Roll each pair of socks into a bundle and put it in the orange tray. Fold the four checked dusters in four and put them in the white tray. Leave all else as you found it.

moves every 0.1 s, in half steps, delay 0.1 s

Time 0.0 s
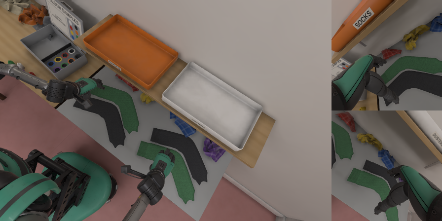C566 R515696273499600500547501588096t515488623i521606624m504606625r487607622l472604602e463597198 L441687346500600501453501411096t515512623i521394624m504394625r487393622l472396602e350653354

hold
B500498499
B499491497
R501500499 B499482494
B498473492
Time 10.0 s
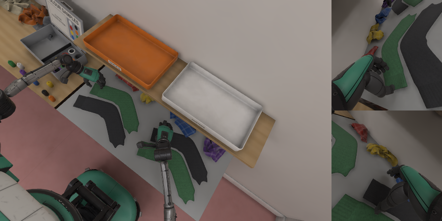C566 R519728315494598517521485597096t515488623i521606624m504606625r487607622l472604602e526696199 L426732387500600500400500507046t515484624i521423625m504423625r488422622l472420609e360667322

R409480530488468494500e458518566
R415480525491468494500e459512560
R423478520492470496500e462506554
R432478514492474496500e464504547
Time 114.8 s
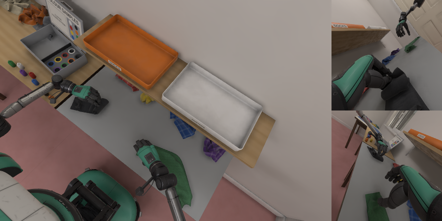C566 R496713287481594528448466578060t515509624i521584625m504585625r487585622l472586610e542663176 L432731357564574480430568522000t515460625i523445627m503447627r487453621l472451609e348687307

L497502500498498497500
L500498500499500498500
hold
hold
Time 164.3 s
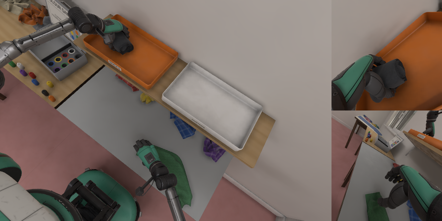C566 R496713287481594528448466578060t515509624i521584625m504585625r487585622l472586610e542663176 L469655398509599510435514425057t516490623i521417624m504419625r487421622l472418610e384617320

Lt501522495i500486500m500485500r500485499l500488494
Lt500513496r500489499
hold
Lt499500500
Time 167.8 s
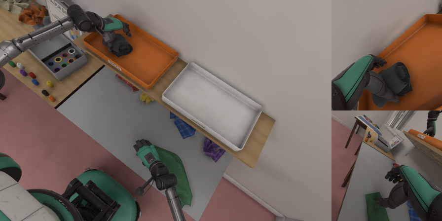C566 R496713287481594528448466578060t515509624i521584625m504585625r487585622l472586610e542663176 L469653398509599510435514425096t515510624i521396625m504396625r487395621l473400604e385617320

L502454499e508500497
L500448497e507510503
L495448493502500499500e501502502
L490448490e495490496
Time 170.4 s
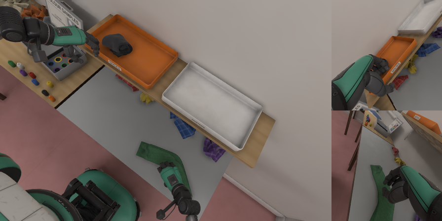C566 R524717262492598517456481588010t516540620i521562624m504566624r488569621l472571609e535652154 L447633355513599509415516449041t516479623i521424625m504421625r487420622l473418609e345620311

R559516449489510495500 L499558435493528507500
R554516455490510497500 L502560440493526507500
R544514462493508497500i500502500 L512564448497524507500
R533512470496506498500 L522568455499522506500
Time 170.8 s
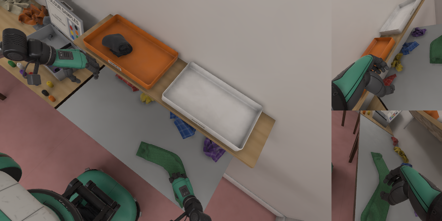C566 R536720252495599511461488591025t515527624i521567625m504568625r488569621l472571609e531648148 L446644343509599504407510464047t515484624i521422626m504421626r487420622l473418609e341626311

R524512478496506498500 L527572459498522504500
R519512482496506498500 L530574462498522504500
R519512482497506500500 L532574465500522503500
R520510483497504500500 L532574463500522503500
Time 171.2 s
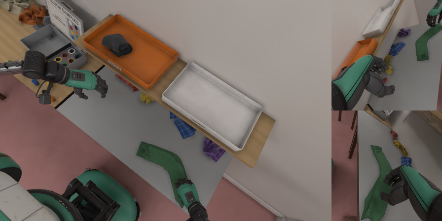C566 R543723245497600508467492594027t515526624i521568625m504568625r488569621l472571609e530647146 L451661332505600502402505483049t515485624i521421626m504421626r487420622l473418609e343628313

R520510483496504498500 L532574463500520503500e528508519
R519512482496506498500 L532574463498520504500
R519512482497506500500 L532574463498522504500
R517512483497506500500 L532572463500522503500
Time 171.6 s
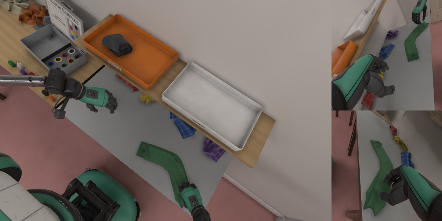C566 R548726241498600505470494595027t515526624i521568625m504568625r488569621l472571609e529646145 L458678323502600500400502498049t515485624i521421626m504421626r487420622l473418609e349628317

R516514484 L532572463500520503500
R514516488499504498500 L532574463500520503500e550494519
R510518493 L532574463500520500500e555488515
R502520496 L531570464499520498500e558488513
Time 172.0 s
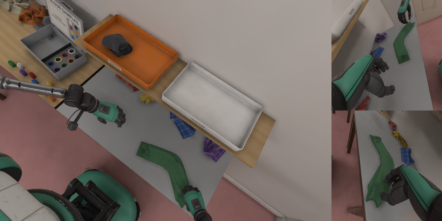C566 R551729238499600504474496596027t515526624i521568625m504568625r488569621l472571609e529646145 L465694315499600500401499515049t515485624i521421626m504421626r487420622l473418609e359628321

R500518497 L526560467500516500500e551502513
R500514500 L520544476502512499500e537510511
R498508501 L510524486e521506505
R498502501 L502508496
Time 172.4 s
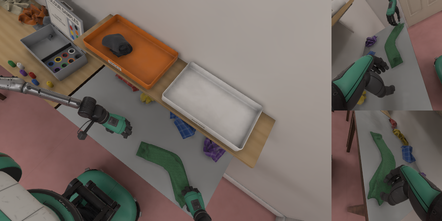C566 R552733237499600504474496596027t515526624i521568625m504568625r488569621l472571609e530647146 L471707308499600500404499527049t515485624i521421626m504421626r487420622l473418609e371627324

L500500500499500498500
hold
L500498500
hold
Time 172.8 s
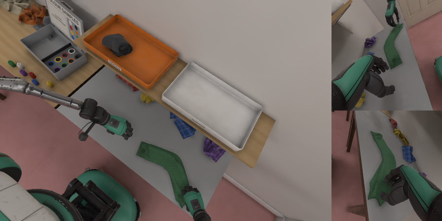C566 R552733237499600504474496596027t515526624i521568625m504568625r488569621l472571609e530647146 L471708308500600500404500528049t515485624i521421626m504421626r487420622l473418609e371628324

hold
R500508497498500501500
R500516497
R500518500
R502518499
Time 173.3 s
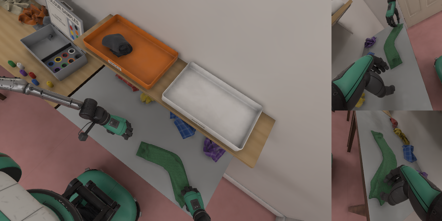C566 R552734237499600503474496596027t515526624i521568625m504568625r488569621l472571609e530648146 L471708308500600500404500528049t515485624i521421626m504421626r487420622l473418609e371628324

hold
hold
hold
hold
R500500500
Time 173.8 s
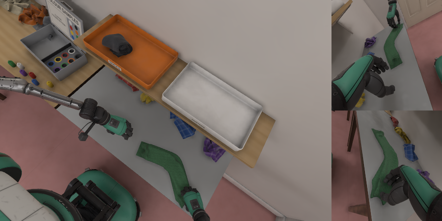C566 R552737237499600503474497596027t515526624i521568625m504568625r488569621l472571609e531648147 L471708308500600500404500528049t515485624i521421626m504421626r487420622l473418609e371628324

R500504500
R500508500
R500508500
R500508500
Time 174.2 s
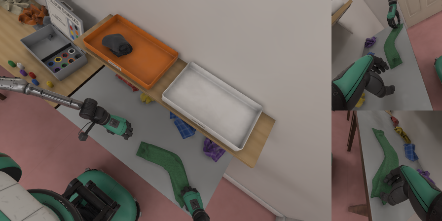C566 R552738237499600503474496596027t515526624i521568625m504568625r488569621l472571609e531649147 L471708308500600500404500528049t515485624i521421626m504421626r487420622l473418609e371628324

R499508498
R499508498
R500510500
R500500500
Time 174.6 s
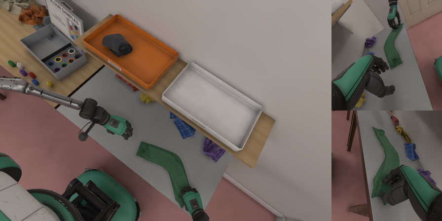C566 R552740237499600504474496597027t515526624i521568625m504568625r488569621l472571609e531649148 L471708308500600500404500528049t515485624i521421626m504421626r487420622l473418609e371628324

hold
R500500500
hold
Rt499499500
hold
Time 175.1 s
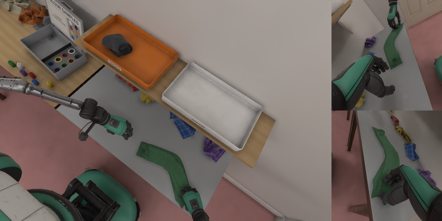C566 R552740237499600503474496596027t515526624i521568625m504568625r488569621l472571609e531649148 L471708308500600500404500528049t515485624i521421626m504421626r487420622l473418609e371628324

Rm500500501
R500502500t500499501
R500504500
hold
Rm500501500
R500506500
Rt500499500
Rm500501500
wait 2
Rt500505500i500496500m500496500r500496500l500495500
Rr500495500
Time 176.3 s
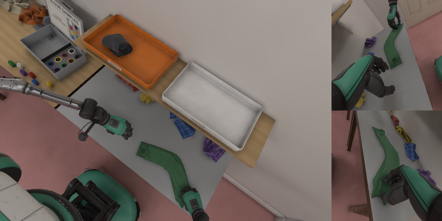C566 R552740237499600503474497597027t515526625i521568625m504568625r488569621l472571609e532649148 L471708308500600500404500528049t515485624i521421626m504421626r487420622l473418609e371628324

Rt500506500i500495500m500495500l500495500
Rt500505500i500495500m500495500r500495500l500495500
Rt500505500i500495500m500495500r500495500l500495500
Rt500505500i500495500m500495500r500495500l500495500
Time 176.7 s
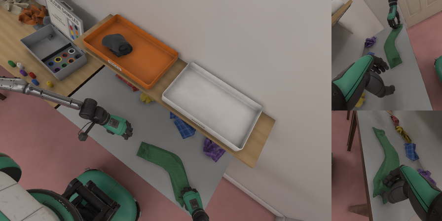C566 R552740237499600503474497597017t515531625i521563625m504563625r488563621l472564609e531649148 L471708308500600500404500528049t515485624i521421626m504421626r487420622l473418609e371628324

R499504498t500505500i500495500m500495500r500495500l500495500
Rt500506500i500495500m500495500r500495500l500495500
Rt500506500i500494500m500495500r500495500l501494500
R500506500t500506500i500494500m500495500r500495500l501494500
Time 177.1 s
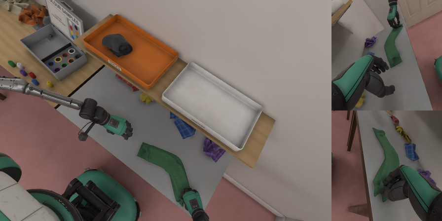C566 R552740237499600503474496597006t515536625i521557626m504557625r487557622l472558609e531649148 L471708308500600500404500528049t515485624i521421626m504421626r487420622l473418609e371628324

Rt500508500i500494500m500495500r500495500l500494500
R500506497t500508499i500493499m500494500r500495500l500495500
R500506497t500503498i500493498m500494499r500495500
Rt500510497m500497498
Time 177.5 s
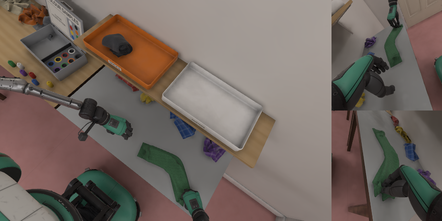C566 R552739237499600504474496597000t515539626i521554627m504553627r487551622l472551610e531649148 L471708308500600500404500528049t515485624i521421626m504421626r487420622l473418609e371628324

Rt502531489i498486494m501493496
Rt505547478i497479490m501490494
Rt507553470i497473486m501487493
hold
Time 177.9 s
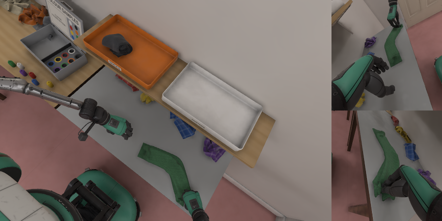C566 R552740237499600503474496597000t514540626i521552626m504552626r487547622l472549609e531649148 L471708308500600500404500528049t515485624i521421626m504421626r487420622l473418609e371628324

hold
hold
hold
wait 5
R496494505492500499500
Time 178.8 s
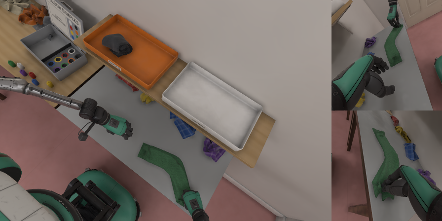C566 R552740237499600504474496597000t515542626i522552626m507553626r487547622l472549609e531649148 L471708308500600500404500528049t515485624i521421626m504421626r487420622l473418609e371628324

R494484509486500498500
R494474516482500495500
R492468523478500493500i496473486
R491468529474500491500
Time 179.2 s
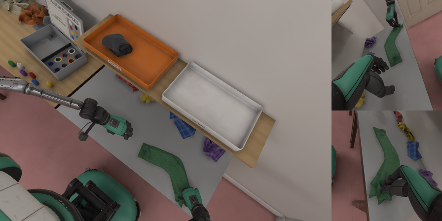C566 R551736239501600493474507596000t515542626i522552626m508553626r487547622l472549609e532650149 L471708308500600500404500528049t515485624i521421626m504421626r487420622l473418609e371628324

R491474533474498491500
R491480536475498493500
R490486539475498493500
R488494542474498491500
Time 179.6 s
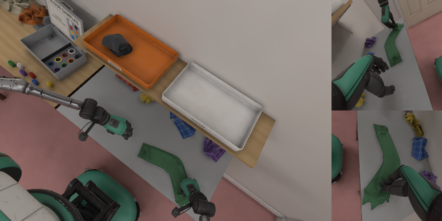C566 R549731245507596474474527593000t515543626i522552626m508553626r487547622l472549609e536654156 L471708308500600500404500528049t515485624i521421626m504421626r487420622l473418609e371628324

R487502544474498491500
R487506544475498493500
R487512541478498493500
R489520540484498494500
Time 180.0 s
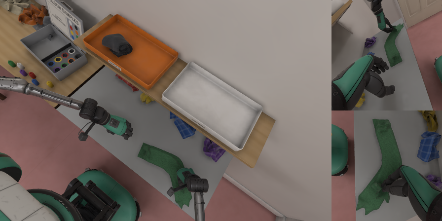C566 R547731253512590458474543586000t515543625i522552626m508553626r487547622l472549609e541662171 L471708308500600500404500528049t515485624i521421626m504421626r487420622l473418609e371628324

R488524535489498495500
R491520529493498497500
R492516520493498497500
R495510511
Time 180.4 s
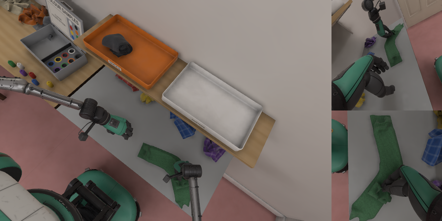C566 R545735260515585450475552581000t515543625i522552626m508553626r487547622l472549609e542667183 L471708308500600500404500528049t515485624i521421626m504421626r487420622l473418609e371628324

hold
hold
hold
R501498502510498503500t506543476i496477489m497487493r500502500l500502500
R501498502516498506500t503521490i498492496m497496496r499509501l499505500
